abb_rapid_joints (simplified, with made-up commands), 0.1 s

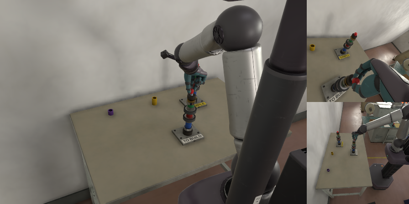R joints -17 22 -21 102 -34 40 77, 557 -82 1027, -1 1 -100, 58 -82 -1, 13, tips 15 34 124, 23 61 125, 6 63 125, -10 42 56, -22 42 51. Torso joints 680. Camera -259 401 1605, 77 -29 -57, -35 -94 1
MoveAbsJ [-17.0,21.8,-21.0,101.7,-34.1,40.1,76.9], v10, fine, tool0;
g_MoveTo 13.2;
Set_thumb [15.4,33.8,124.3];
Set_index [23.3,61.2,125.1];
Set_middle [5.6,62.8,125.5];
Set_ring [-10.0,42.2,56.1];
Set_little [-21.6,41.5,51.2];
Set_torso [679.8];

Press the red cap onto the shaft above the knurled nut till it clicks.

MoveAbsJ [-15.9,23.1,-21.3,100.2,-33.7,39.7,76.2], v100, fine, tool0;
g_MoveTo 0.0;
Set_thumb [16.0,45.0,120.1];
Set_index [22.5,56.6,123.5];
Set_middle [6.3,55.7,122.3];
Set_ring [-10.4,41.8,56.6];
Set_little [-21.1,41.1,51.6];
